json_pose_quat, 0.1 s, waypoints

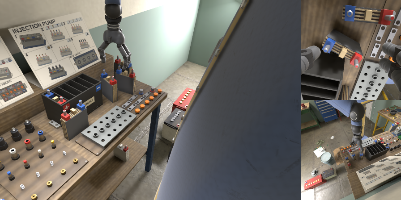R 695 -557 1034, -1 0 -100, -100 -9 1, 106, tips 0 -65 176, 15 63 178, -15 64 178. Base. Camera 133 282 1565, 29 -74 -61, -90 -43 9
{"arm": {"position": [0.695, -0.557, 1.034], "rotation": [0.002, 0.739, -0.673, -0.005], "gripper": 0.106, "thumb": [0.000, -0.065, 0.176], "index": [0.015, 0.063, 0.178], "middle": [-0.015, 0.064, 0.178]}, "base": [0.000, 0.000, 0.000]}

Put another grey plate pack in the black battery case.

{"arm": {"position": [0.670, -0.636, 1.015], "rotation": [0.003, 0.745, -0.668, -0.002], "thumb": [0.000, -0.066, 0.176], "middle": [-0.015, 0.063, 0.178]}, "base": [0.000, 0.000, 0.001]}
